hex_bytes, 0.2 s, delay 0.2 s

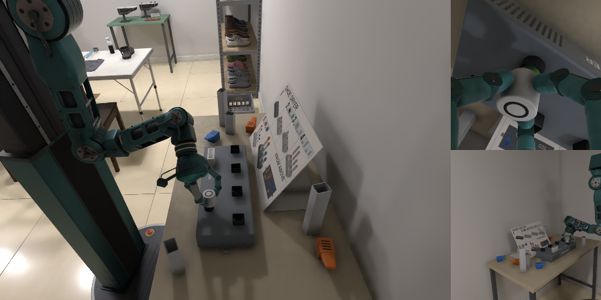R -90 579 501, 26 96 -14, 2 14 99, 29, tips 0 -23 150, 14 8 147, -26 15 152. Base. Camera 689, -3 62 78, 100 6 0

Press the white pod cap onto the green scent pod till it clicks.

8047FA7C57F37E8814E71800800800800800800800800800800800800
